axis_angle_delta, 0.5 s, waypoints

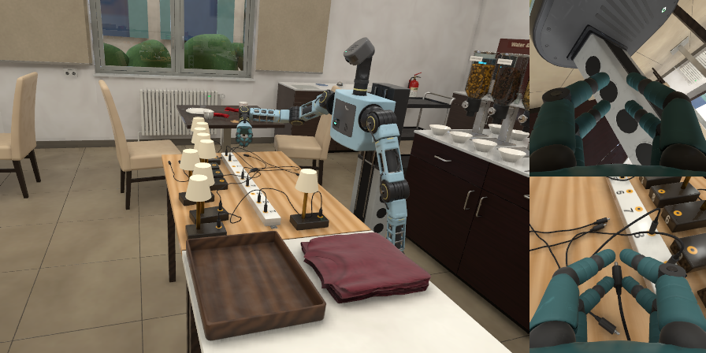R 478 -386 899, 17 83 -52, 98 -20 0, 4, tips 18 -10 131, 19 10 131, -19 12 132, -19 -12 132. L -26 223 473, -10 -77 -63, 66 -53 53, 17, tips 19 17 131, 19 -17 131, -19 -16 131, -19 17 131. Base. Camera 966 1540 1465, -29 -89 -36, -96 28 7

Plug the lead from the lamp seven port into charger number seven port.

right position: -0.2 6.3 5.0; rotation: -0.76 0.03 0.65 24.0; gripper: 0.3; index: 0.0 0.0 0.0; middle: 0.0 -1.2 -0.4; ring: 0.0 1.2 -0.5
left position: 0.0 0.0 0.0; gripper: 1.8; thumb: 0.0 0.0 -0.1; index: 0.0 -0.1 -0.1; middle: 0.0 0.0 0.0; ring: 0.0 0.0 0.0
base: 0.0 0.0 0.0
